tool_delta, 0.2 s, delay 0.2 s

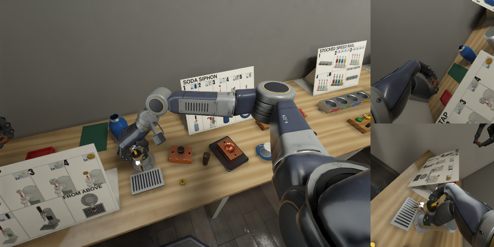R -174 514 304, 0 100 0, -95 0 -31, 41, tips 15 19 124, 24 74 125, 7 74 125, -10 41 66, -21 39 60. L -482 350 252, -21 94 27, -11 25 -96, 14, tips 15 -30 124, 24 -60 125, 6 -60 125, -10 -43 56, -22 -42 51. Base. Head -17 49. Camera 727, 0 75 66, 100 0 0

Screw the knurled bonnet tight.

R500500501501500403497t500503500i500498500m500498500r500500500l500500500 L500500500500500500486t501489497i499506498m500504499r500500500l501501501 B500500500 E501500
